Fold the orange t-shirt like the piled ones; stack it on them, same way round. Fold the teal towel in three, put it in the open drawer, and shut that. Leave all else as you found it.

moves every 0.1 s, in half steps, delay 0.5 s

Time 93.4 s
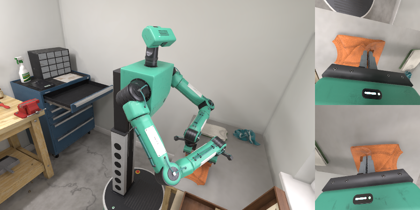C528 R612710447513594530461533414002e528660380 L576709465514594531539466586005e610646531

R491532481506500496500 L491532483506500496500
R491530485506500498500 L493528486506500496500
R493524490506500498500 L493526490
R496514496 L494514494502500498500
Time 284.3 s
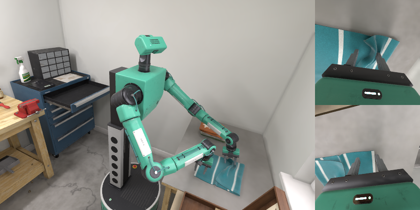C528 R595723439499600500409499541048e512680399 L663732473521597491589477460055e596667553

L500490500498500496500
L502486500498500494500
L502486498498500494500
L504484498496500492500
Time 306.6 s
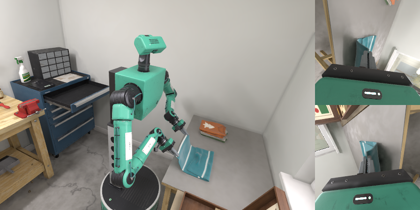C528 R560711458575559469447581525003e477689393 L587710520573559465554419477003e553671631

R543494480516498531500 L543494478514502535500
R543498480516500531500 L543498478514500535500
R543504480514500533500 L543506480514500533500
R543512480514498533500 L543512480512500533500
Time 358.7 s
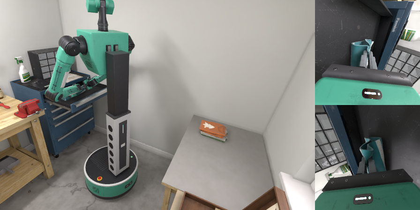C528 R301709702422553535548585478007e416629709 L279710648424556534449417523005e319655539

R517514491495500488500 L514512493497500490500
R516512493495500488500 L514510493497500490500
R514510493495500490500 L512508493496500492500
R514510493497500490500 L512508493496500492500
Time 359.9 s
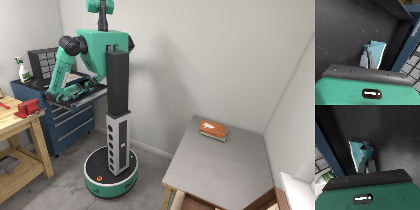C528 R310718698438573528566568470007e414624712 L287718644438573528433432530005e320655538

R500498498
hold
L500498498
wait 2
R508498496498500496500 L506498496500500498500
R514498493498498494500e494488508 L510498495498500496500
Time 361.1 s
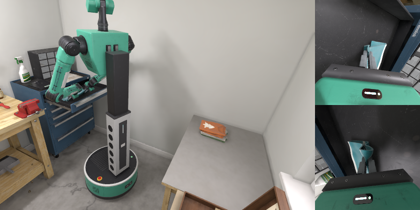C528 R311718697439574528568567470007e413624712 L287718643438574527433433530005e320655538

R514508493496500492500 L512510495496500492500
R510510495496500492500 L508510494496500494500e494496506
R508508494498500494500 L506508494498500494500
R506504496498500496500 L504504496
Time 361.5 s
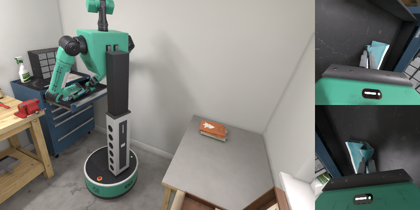C528 R315718695442578526571563469007e414621714 L290718642442577526429437532005e320655537

hold
L502500498
hold
R500500498500500500514 L502500498500500500514
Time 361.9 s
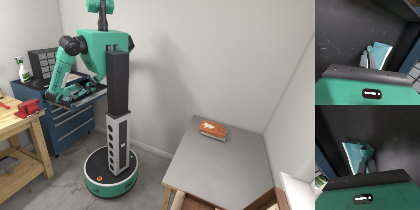C528 R317720694446581524574559467007e413620715 L292720641446581524426441533005e320655537

L502500498500500500513
hold
L500498500
hold
hold
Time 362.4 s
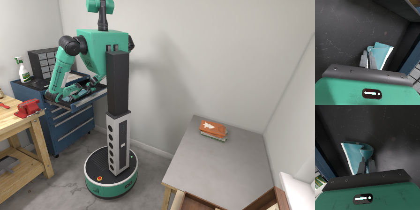C528 R318721694447582523575558467008e413620715 L292721641447581524426442533005e320655537

hold
hold
R510492495 L510492495
R521488491 L519488491498500498500
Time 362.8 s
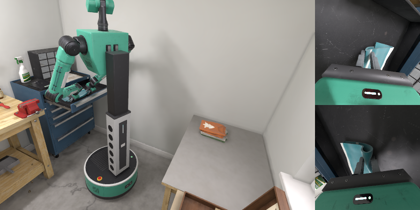C528 R318721694447582523575558467022e413620715 L292721641447581524426442533018e320655537

R527484489500500498500 L525484489
R525480487 L525480489498500498500
R523474489498500494500 L525476487496500494500
R523470489496500492500 L523470489495500490500
R523464489495500488500 L519462489495500490500
R521460491495500486500 L515458491495500488500
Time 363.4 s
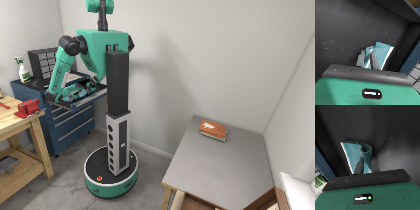C528 R320720693447582523575558467022e415620716 L294720640447582524425442533018e320655536

R512458493495500486500 L510458495493500486500
R504460496493500484500e477458517 L506460498493500484500
R498464500493500484500e471458514 L502466500493500484500
R496466502493500486500e473462511 L496468500493500486500
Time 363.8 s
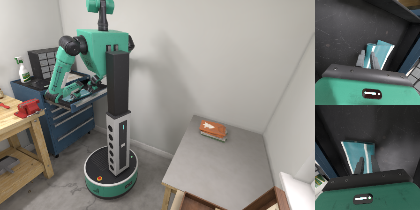C528 R325715691450584522577554466022e417617719 L299715638451585522423447535018e321655534

R494472502495500486500 L494472502495498488500
R492474502497500488500 L494474502497498490500
R492478502497500490500 L494480502497500490500
R492480504496500492500 L492480504496500492500
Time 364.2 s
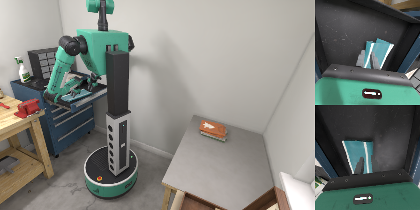C528 R327707690460590518582544464022e415609723 L301706637460590518418456537018e318654534

R494488502 L496488502
L500496500498500498500
hold
hold
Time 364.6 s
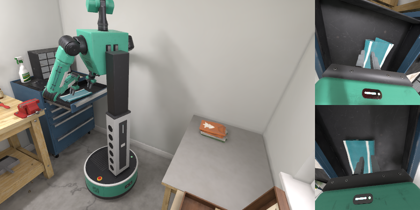C528 R326701690468594515586535462022e410602725 L300701638468594514414465538018e316653537

R496496500 L516486493502500504482
R490494501 L531474490505500510500
R488492501 L541468488505500512500
R488492501500500502500 L545468488505500512500
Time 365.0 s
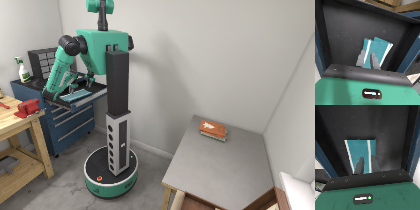C528 R324698691473595513587530461022e408600725 L299698638473596512413470539018e314652538

R484490501 L549468489505500512500
R482490501502500502500 L555472485507500514500
R482490503502500502500 L563478484507500516500
R482490503502500504500 L567484482509500519500
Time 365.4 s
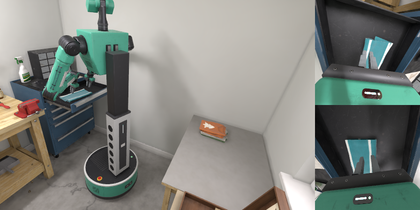C528 R323698691473595513587530461022e408599725 L302696637470594513414467538000e315652537

R480488503 L575490480511500523500
R478486503 L583496479511500527500
R476486505502500502500 L589500479511500527500e542514492
R474488505502500504500 L589500477513500527500e544514496
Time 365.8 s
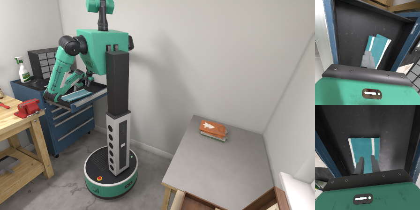C528 R320696692472595513587531462022e406599724 L312689635461590517417457537000e319654534

R476488505 L583500477513500527500e544512494
R476486503502502504500 L577504478511500527500e544510496
R478488503 L571518478509500523500e542508498
R480490503500500502500 L565534478509500519500e538508496
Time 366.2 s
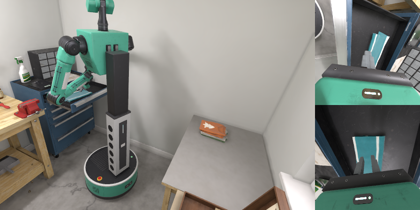C528 R315694693470594513586533462022e404598724 L328687631447581524426442533000e328657531

R480490503500500502500 L553546483509500517500
R482490501502500502500 L537552486507500516500
R484490501502500502500 L518552493505500512500
R486490501 L504548498504500508500
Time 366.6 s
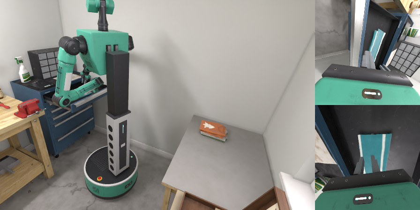C528 R309692694468593515585536462022e401597723 L346688626432567530439426527000e337659529

R486492501500500502500 L494546502504500508500
R488492501 L490542501502502506500
R494494500502500502500 L492524502
L498508500500500500500
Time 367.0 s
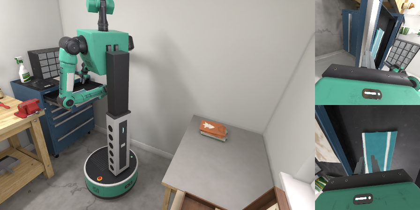C528 R305690695466593515585537462022e398597722 L357697623424555534449417522000e345661529

hold
hold
L484504505502500502500
L469508512e477498513
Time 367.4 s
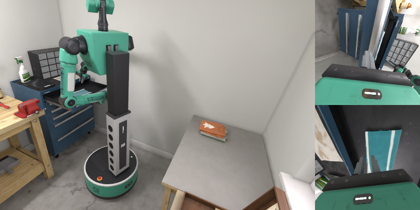C528 R302689696465593515584538462022e397597721 L356707623421550535455413520000e347661530

L467508514502500504500
L471504512
L480502507502500502500
L482500505
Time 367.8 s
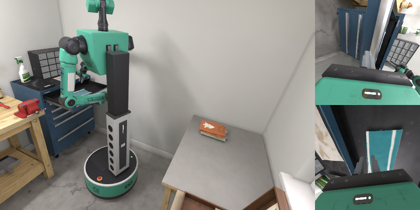C528 R302688696465592516584539462022e397597721 L356708623421550535455413520000e347661531

L482498505
L480498507500500502500
L475500511502500502500
L467500514502500502500
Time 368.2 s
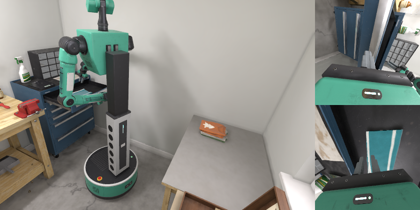C528 R302689696465592516584539462022e397597721 L350710626420547536457412519000e343661533

L459500518
L453500521500500502500
L445500525502500504500
L440500527e463492518
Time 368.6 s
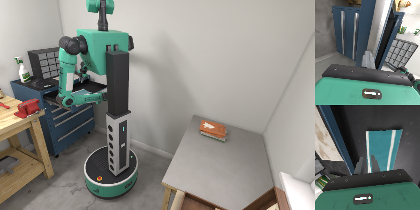C528 R302688696465592516584539462022e397597721 L346710628419546536458411519000e341661533

L436500528502502502500
L434500530
L432500530500500502500
L434498528500500502500
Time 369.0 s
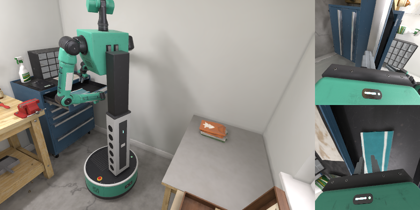C528 R302688696465592516584539462022e397597721 L338710631418545536459411518000e338660535

L436498528502500502500
L436498528
L436498528502500502500e467488524
L436498528
